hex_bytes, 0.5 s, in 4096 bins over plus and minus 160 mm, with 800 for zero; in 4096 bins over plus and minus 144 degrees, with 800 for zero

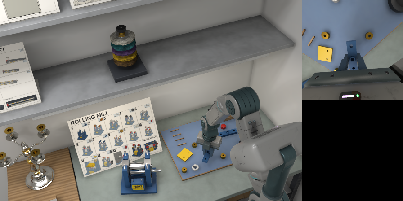R 193 1340 1044, 0 100 0, 91 0 -42, 26. Base. Camera 1417, -4 68 73, 100 6 0

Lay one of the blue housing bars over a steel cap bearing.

4503B351D80480177FFED800800800
